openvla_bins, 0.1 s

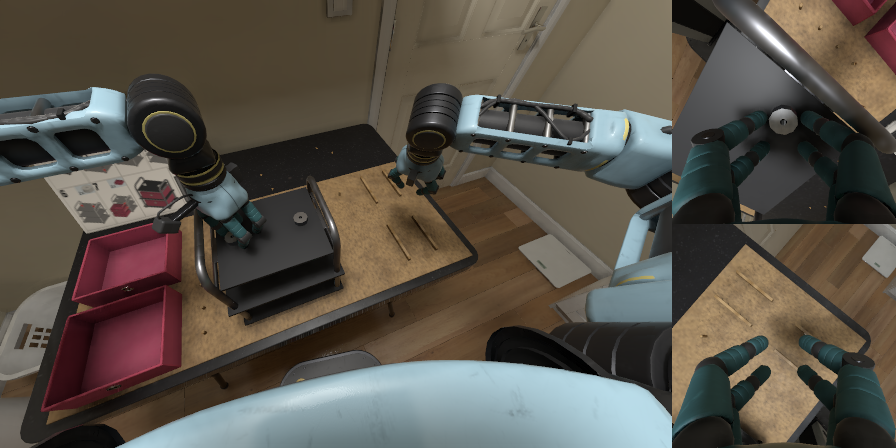R 185 -102 532, 20 22 95, 87 40 -28, 30, tips 18 -23 131, 19 23 131, -19 23 131, -19 -23 131. L -183 11 425, 0 58 82, -86 -41 30, 33, tips 19 24 131, 19 -25 131, -19 -23 131, -19 23 131. Base. Camera 583, 0 -58 -82

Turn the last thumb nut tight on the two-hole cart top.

128 128 128 128 128 128 68 128 128 128 128 128 128 128 128 128 128 128 128 128 128 128 128 128 128 75 128 128 128 128 128 128 128 128 128 128 128 128 128 128 128
